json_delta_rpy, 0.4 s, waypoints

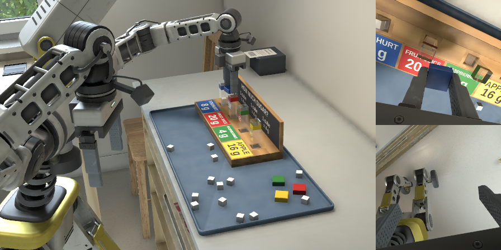R 260 -292 1177, 0 0 -100, 0 -100 0, 110. L 401 469 997, 0 0 -100, 55 -84 0, 31. Base. Camera 548 -1032 1624, -17 88 -45, 99 16 -6

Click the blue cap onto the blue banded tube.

{"right": {"position": {"x": 0.0, "y": 0.1, "z": 0.1}}, "left": {"position": {"x": -30.6, "y": 94.0, "z": -4.7}, "rotation": {"roll": 0.0, "pitch": 0.2, "yaw": -9.7}, "grip": 0.17}, "base": {"forward": -0.2, "left": 0.0, "turn_left": 0.0}}
